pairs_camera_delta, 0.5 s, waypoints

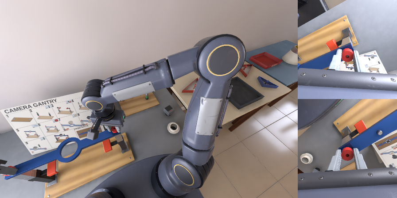R -147 127 517, 0 62 78, -99 -8 6, 29. L -494 252 421, 0 62 78, -99 -8 6, 27. Base. Camera 759, 0 -63 -78

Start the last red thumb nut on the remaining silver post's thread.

R: position x=+0 y=+3 z=+4 rotation rx=+0.0 ry=+3.3 rz=+4.1 grip=-29 | L: position x=+0 y=+1 z=+1 rotation rx=-0.4 ry=+3.5 rz=+4.9 grip=-26 | base forward=+0 left=+0 turn_left=+0.0
